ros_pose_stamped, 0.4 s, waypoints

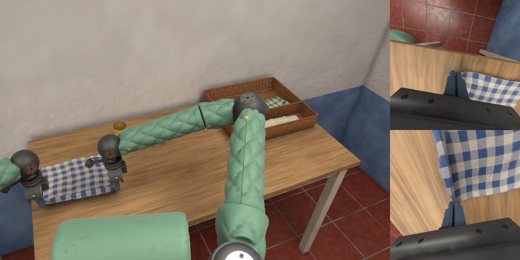R 677 -132 48, 0 0 -100, 99 -15 0, 2. L 728 139 46, 1 0 -100, 99 -14 1, 2. Base. Camera -189 37 1019, 67 -40 -63, -48 -87 4
right_pose: {position: {x: 0.6775, y: -0.1324, z: 0.0476}, orientation: {x: 0.760, y: 0.650, z: 0.002, w: 0.001}}
right_gripper: {position: 0.0022}
left_pose: {position: {x: 0.7276, y: 0.1391, z: 0.0456}, orientation: {x: 0.757, y: 0.654, z: 0.004, w: 0.002}}
left_gripper: {position: 0.0023}
base: {forward: 0.0000, left: 0.0000, turn_left: 0.000}

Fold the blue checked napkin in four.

right_pose: {position: {x: 0.6130, y: -0.1243, z: 0.0527}, orientation: {x: 0.770, y: 0.638, z: 0.004, w: 0.005}}
right_gripper: {position: 0.0046}
left_pose: {position: {x: 0.6640, y: 0.1486, z: 0.0515}, orientation: {x: 0.745, y: 0.667, z: 0.006, w: 0.007}}
left_gripper: {position: 0.0049}
base: {forward: 0.0001, left: 0.0005, turn_left: 0.000}
